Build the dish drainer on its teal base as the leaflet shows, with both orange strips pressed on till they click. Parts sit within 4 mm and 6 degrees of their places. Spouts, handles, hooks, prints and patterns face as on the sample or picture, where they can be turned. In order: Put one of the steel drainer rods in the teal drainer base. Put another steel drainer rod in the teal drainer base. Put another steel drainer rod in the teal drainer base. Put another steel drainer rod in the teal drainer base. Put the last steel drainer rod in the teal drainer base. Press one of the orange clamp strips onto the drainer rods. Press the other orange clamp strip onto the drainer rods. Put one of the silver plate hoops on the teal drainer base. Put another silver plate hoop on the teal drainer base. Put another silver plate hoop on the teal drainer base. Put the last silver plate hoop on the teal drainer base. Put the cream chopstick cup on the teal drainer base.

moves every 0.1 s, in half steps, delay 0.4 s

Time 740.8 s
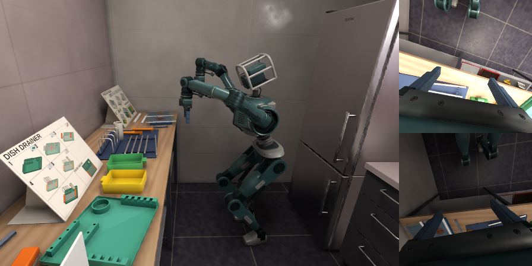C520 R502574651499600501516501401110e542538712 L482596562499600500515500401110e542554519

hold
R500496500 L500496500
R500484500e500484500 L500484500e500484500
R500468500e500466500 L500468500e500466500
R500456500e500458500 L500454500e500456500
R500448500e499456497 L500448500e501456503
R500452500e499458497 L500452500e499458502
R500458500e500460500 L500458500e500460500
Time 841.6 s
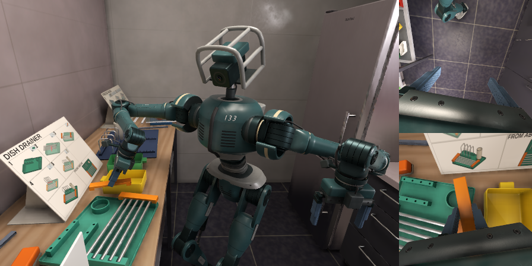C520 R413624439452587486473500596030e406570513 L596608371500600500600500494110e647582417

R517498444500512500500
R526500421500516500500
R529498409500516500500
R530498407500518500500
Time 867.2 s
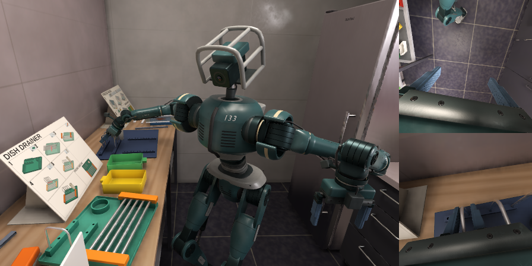C520 R356630556429570492486497599016e467583581 L596609371500600500600500494110e647582417

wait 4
R499502502
hold
hold
R499478502
R500452500
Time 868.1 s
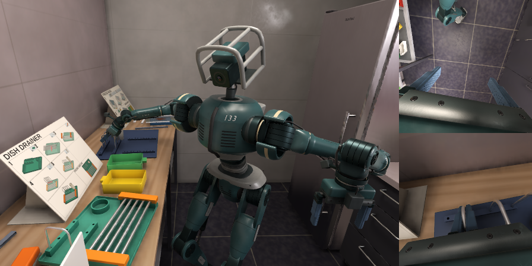C520 R356630556429570492486497599005e467583581 L596609371500600500600500494110e647582417

R503434492
R505426482e501484503
R509428458500502500500e493488500
R515432433498504499500e482484498
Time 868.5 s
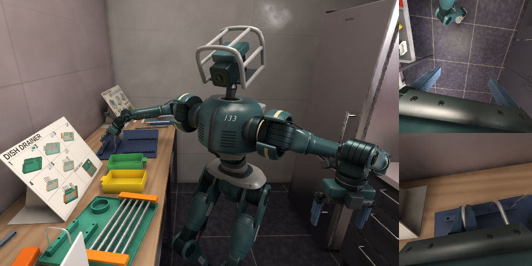C520 R356627556430571492486497599005e467581581 L596608371500600500600500494110e647582417

R519442417500504500500e474486495
R521452406500504500500e467490492
R521462403498504499500e457490489
R522470402498504499500e447490482
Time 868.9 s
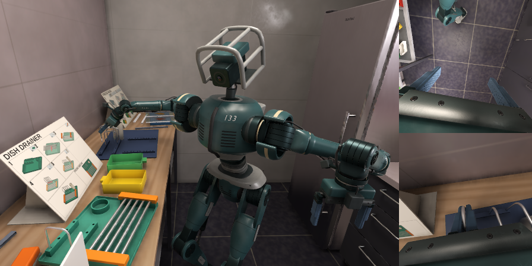C520 R357611550429571493487497599005e465578581 L596608371500600500600500494110e647582417

R521476399500504500500
R522478397500504500500
R522482397498504499500
R521486396498506499500
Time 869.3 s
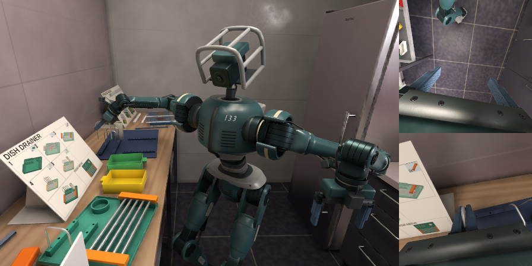C520 R361602532429571495490498599005e459576580 L596609371500600500600500494110e647582417

R521488396
R521490396500504500500
R522494397500506500500
R523496396498506499500
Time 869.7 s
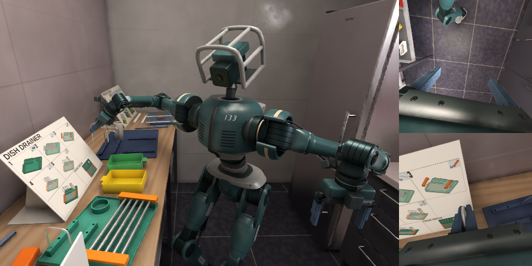C520 R367596506429571497494498600005e439571570 L596609371500600500600500494110e647582418

R522498397498504499500
R522502397500504500500
R523506396500504500500
R526506395498504499500e458486389
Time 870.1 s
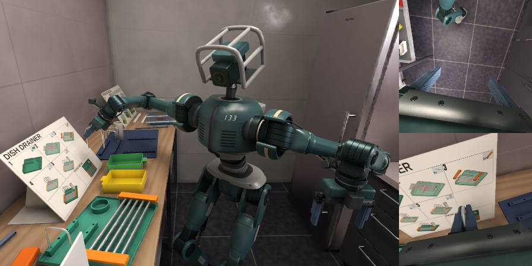C520 R371594486429570500498498600005e425569558 L596608371500600500600500494110e647582418

R527510398498504499500e468486388
R527512401500504500500e477494389
R530520400500504500500e487500386
R530522400499504502500e495500391
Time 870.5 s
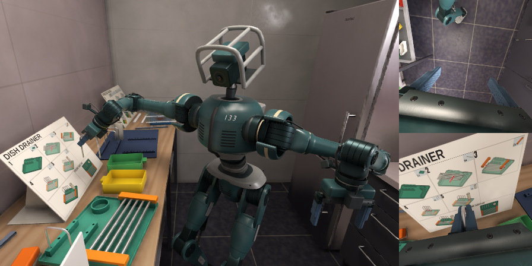C520 R376594460429571502502499600005e409565530 L596609371500600500600500494110e647582417

R531526403499504502500
R532530404498504499500
R536536406498504499500e521500396
R537538407498504499500e527496401
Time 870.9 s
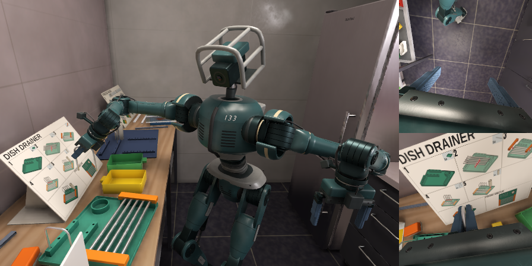C520 R381597440430571505506499600005e405565511 L596609371500600500600500494110e647582417

R537540412497504501500e533506407
R536544416499504502500
R532540430500502500500
R526534445
